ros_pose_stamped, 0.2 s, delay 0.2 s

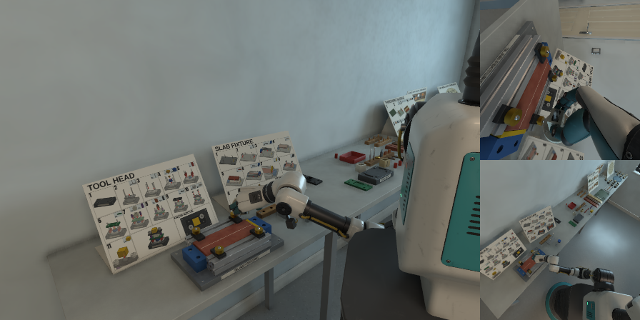R 490 -347 153, 50 -62 -61, 78 62 1, 28, tips 15 24 124, 24 67 125, 7 67 125, -10 43 56, -22 41 51. Base. Camera 133 490 664, 37 -86 -35, -92 -38 -4
pose: {position: {x: 0.4905, y: -0.3472, z: 0.1531}, orientation: {x: 0.391, y: 0.807, z: -0.189, w: 0.401}}
gripper: {position: 0.0280}
thumb: {thumb_x: 0.0150, thumb_y: 0.0243, thumb_z: 0.1242}
index: {index_x: 0.0241, index_y: 0.0672, index_z: 0.1250}
middle: {middle_x: 0.0072, middle_y: 0.0674, middle_z: 0.1250}
ring: {ring_x: -0.0102, ring_y: 0.0426, ring_z: 0.0559}
little: {little_x: -0.0219, little_y: 0.0414, little_z: 0.0511}
base: {forward: 0.0000, left: 0.0000, turn_left: 0.000}

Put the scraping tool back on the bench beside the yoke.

pose: {position: {x: 0.4776, y: -0.3698, z: 0.1745}, orientation: {x: 0.477, y: 0.801, z: -0.183, w: 0.313}}
gripper: {position: 0.0135}
thumb: {thumb_x: 0.0180, thumb_y: 0.0549, thumb_z: 0.1135}
index: {index_x: 0.0218, index_y: 0.0517, index_z: 0.1203}
middle: {middle_x: 0.0061, middle_y: 0.0526, middle_z: 0.1192}
ring: {ring_x: -0.0106, ring_y: 0.0421, ring_z: 0.0562}
little: {little_x: -0.0215, little_y: 0.0414, little_z: 0.0512}
